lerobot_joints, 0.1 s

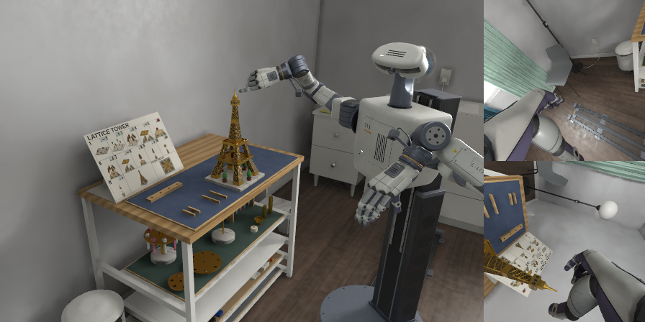R joints 88 98 -47 136 63 -77 -20, 427 -457 435, 51 -75 -41, 83 56 1, 46, tips 15 5 125, 15 89 125, 6 44 74, -10 40 64, -21 39 59. L joints 20 81 16 131 83 -94 39, 406 363 299, 0 0 -100, -100 0 0, 96, tips 15 12 123, 21 -106 124, 4 -106 125, -13 -107 122, -28 -104 102. Torso joints 657. Base. Camera 1042 1034 806, -34 -85 -40, -93 36 1
{"right_j1.pos": 88.4, "right_j2.pos": 97.6, "right_j3.pos": -46.6, "right_j4.pos": 135.6, "right_j5.pos": 63.1, "right_j6.pos": -76.5, "right_j7.pos": -20.4, "right_grip.pos": 48, "right_thumb_x.pos": 15.2, "right_thumb_y.pos": 5.0, "right_thumb_z.pos": 124.5, "right_index_x.pos": 14.8, "right_index_y.pos": 89.0, "right_index_z.pos": 125.3, "right_middle_x.pos": 5.9, "right_middle_y.pos": 43.7, "right_middle_z.pos": 73.8, "right_ring_x.pos": -9.7, "right_ring_y.pos": 39.8, "right_ring_z.pos": 64.3, "right_little_x.pos": -21.1, "right_little_y.pos": 38.9, "right_little_z.pos": 58.7, "left_j1.pos": 19.7, "left_j2.pos": 81.4, "left_j3.pos": 15.5, "left_j4.pos": 131.3, "left_j5.pos": 82.5, "left_j6.pos": -93.9, "left_j7.pos": 38.6, "left_grip.pos": 100, "left_thumb_x.pos": 15.0, "left_thumb_y.pos": 12.0, "left_thumb_z.pos": 123.1, "left_index_x.pos": 21.1, "left_index_y.pos": -105.7, "left_index_z.pos": 124.2, "left_middle_x.pos": 4.0, "left_middle_y.pos": -106.2, "left_middle_z.pos": 125.3, "left_ring_x.pos": -12.6, "left_ring_y.pos": -106.9, "left_ring_z.pos": 121.5, "left_little_x.pos": -28.2, "left_little_y.pos": -104.4, "left_little_z.pos": 102.2, "t1.pos": 656.7, "forward.pos": 0.0, "left.pos": 0.0, "turn_left.pos": 0.0}

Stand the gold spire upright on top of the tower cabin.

{"right_j1.pos": 90.9, "right_j2.pos": 96.0, "right_j3.pos": -42.1, "right_j4.pos": 139.8, "right_j5.pos": 67.0, "right_j6.pos": -84.1, "right_j7.pos": -18.1, "right_grip.pos": 49, "right_thumb_x.pos": 15.4, "right_thumb_y.pos": 4.0, "right_thumb_z.pos": 124.7, "right_index_x.pos": 14.9, "right_index_y.pos": 89.6, "right_index_z.pos": 125.2, "right_middle_x.pos": 5.8, "right_middle_y.pos": 44.0, "right_middle_z.pos": 74.0, "right_ring_x.pos": -9.7, "right_ring_y.pos": 39.9, "right_ring_z.pos": 66.0, "right_little_x.pos": -20.9, "right_little_y.pos": 38.9, "right_little_z.pos": 58.9, "left_j1.pos": 19.7, "left_j2.pos": 81.5, "left_j3.pos": 15.4, "left_j4.pos": 131.3, "left_j5.pos": 82.6, "left_j6.pos": -93.8, "left_j7.pos": 38.7, "left_grip.pos": 100, "left_thumb_x.pos": 15.0, "left_thumb_y.pos": 12.0, "left_thumb_z.pos": 123.1, "left_index_x.pos": 21.1, "left_index_y.pos": -105.7, "left_index_z.pos": 124.2, "left_middle_x.pos": 4.0, "left_middle_y.pos": -106.2, "left_middle_z.pos": 125.3, "left_ring_x.pos": -12.6, "left_ring_y.pos": -106.9, "left_ring_z.pos": 121.5, "left_little_x.pos": -28.2, "left_little_y.pos": -104.4, "left_little_z.pos": 102.2, "t1.pos": 656.7, "forward.pos": 0.1, "left.pos": 0.1, "turn_left.pos": 0.0}
